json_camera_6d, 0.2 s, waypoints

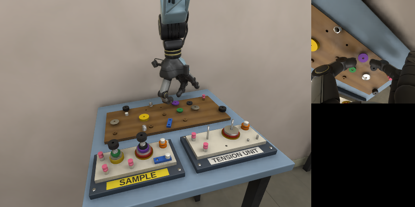R 80 -21 704, 9 85 52, 67 -44 60, 33, tips 0 -29 158, 30 123 158, 0 27 160, -30 125 157. Base. Camera 382, -8 -86 -50
{"arm": {"position": [0.080, -0.021, 0.704], "rotation": [-0.737, -0.291, 0.610, 0.669, -0.438, 0.600], "gripper": 0.033, "thumb": [0.000, -0.029, 0.158], "index": [0.030, 0.123, 0.158], "middle": [0.000, 0.027, 0.160], "ring": [-0.030, 0.125, 0.157]}, "base": [0.000, 0.000, 0.000]}

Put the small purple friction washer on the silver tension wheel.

{"arm": {"position": [0.082, -0.015, 0.707], "rotation": [-0.737, -0.291, 0.610, 0.669, -0.438, 0.600], "gripper": 0.033, "thumb": [0.000, -0.029, 0.158], "index": [0.030, 0.125, 0.157], "middle": [0.000, 0.027, 0.159], "ring": [-0.030, 0.125, 0.157]}, "base": [0.000, 0.000, 0.000]}
